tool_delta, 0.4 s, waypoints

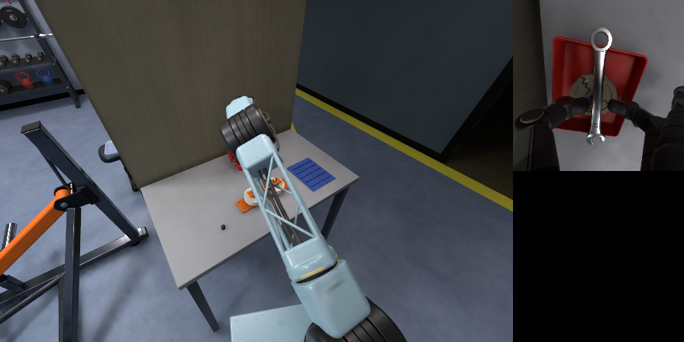R -49 741 917, 1 100 0, 63 0 -78, 28, tips 0 -27 158, 30 124 157, 0 24 160, -30 124 157. Camera 788, 0 69 73, 100 0 0

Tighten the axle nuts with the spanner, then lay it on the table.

R500500484500500500499t500500500i500500500m500500500r500501499
